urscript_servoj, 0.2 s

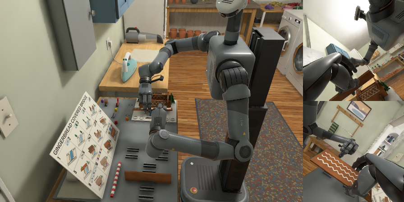R joints 59 45 -65 117 96 -30 -24, 454 141 958, -6 46 -89, -1 89 46, 53, tips 17 11 124, 27 80 125, 6 80 124, -13 42 57. L joints -12 30 21 115 138 -93 -69, 377 207 982, -1 -89 -45, -1 45 -89, 18, tips 17 -30 123, 25 -64 124, 6 -64 124, -13 -40 66. Torso joints 641. Base. Camera 347 1065 1638, 8 -82 -56, -100 -9 -1
servoj([1.0334, 0.7838, -1.1420, 2.0353, 1.6687, -0.5318, -0.4199]) # right
rq_move(115) # right
set_thumb([0.017, 0.011, 0.124]) # right
set_index([0.027, 0.080, 0.125]) # right
set_middle([0.006, 0.080, 0.124]) # right
set_ring([-0.013, 0.042, 0.057]) # right
servoj([-0.2125, 0.5310, 0.3604, 2.0066, 2.3999, -1.6286, -1.2019]) # left
rq_move(208) # left
set_thumb([0.017, -0.030, 0.123]) # left
set_index([0.025, -0.064, 0.124]) # left
set_middle([0.006, -0.064, 0.124]) # left
set_ring([-0.013, -0.040, 0.066]) # left
set_torso([0.641])
set_base([0.000, 0.000, 0.0000])

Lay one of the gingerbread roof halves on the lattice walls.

servoj([0.9475, 0.9070, -1.0611, 2.1025, 1.7979, -0.5525, -0.5632]) # right
rq_move(155) # right
set_thumb([0.019, 0.032, 0.121]) # right
set_index([0.026, 0.069, 0.124]) # right
set_middle([0.006, 0.069, 0.122]) # right
set_ring([-0.013, 0.041, 0.057]) # right
servoj([-0.1611, 0.6310, 0.3991, 1.9393, 2.3521, -1.6829, -1.1854]) # left
rq_move(223) # left
set_thumb([0.017, -0.033, 0.123]) # left
set_index([0.025, -0.063, 0.124]) # left
set_middle([0.006, -0.063, 0.124]) # left
set_base([0.000, 0.000, 0.0002])
